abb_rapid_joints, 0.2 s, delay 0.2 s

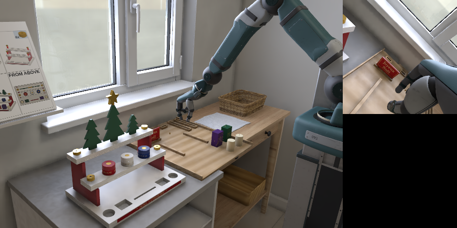R joints 85 39 109 -5 0, 121 -570 970, 0 0 -100, 8 -100 0, 10, tips 15 29 124, 15 65 125, 6 44 74. Torso joints 740. Base. Camera 1042 224 1439, -68 -65 -35, -70 72 3
MoveAbsJ [85.5,39.3,109.3,-5.4,0.1], vmax, fine, tool0;
g_MoveTo 10.5;
Set_thumb [15.0,28.7,124.4];
Set_index [15.2,64.8,125.3];
Set_middle [6.4,43.5,74.2];
Set_torso [739.8];
Set_base [0.0,0.0,0.0];

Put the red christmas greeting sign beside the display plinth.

MoveAbsJ [85.8,39.3,109.4,-5.4,-0.1], vmax, fine, tool0;
g_MoveTo 10.7;
Set_thumb [14.7,28.5,125.0];
Set_index [15.0,64.9,125.6];
Set_middle [6.4,43.5,73.8];
Set_base [50.7,0.0,-0.1];
